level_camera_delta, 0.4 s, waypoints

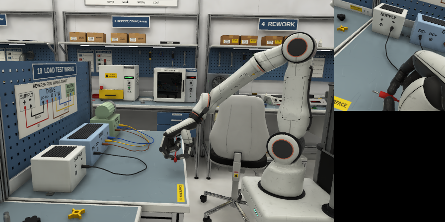R 45 407 1001, -2 93 -37, -100 2 9, 0, tips 25 54 153, 26 80 155, 9 62 90, -14 59 81, -31 59 73. Base. Camera 467, 0 19 98, 100 -2 0

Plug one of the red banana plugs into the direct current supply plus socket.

R456481479499528489500t503518490i504483490m500501499r499503499l501500500 B500500500
